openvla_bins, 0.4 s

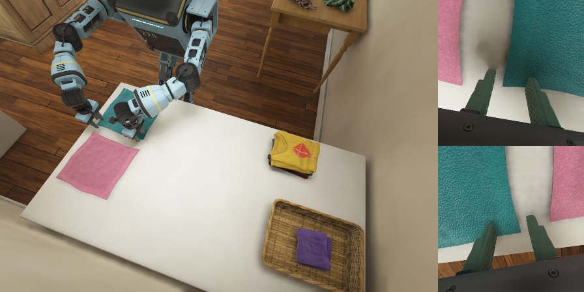R -624 -123 1092, -2 40 92, -33 86 -38, 40. L -400 -53 1067, -4 40 91, 33 -86 39, 39. Base. Camera 969, 5 -46 -88

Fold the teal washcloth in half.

127 134 139 128 128 128 93 128 133 138 128 128 128 91 128 128 128
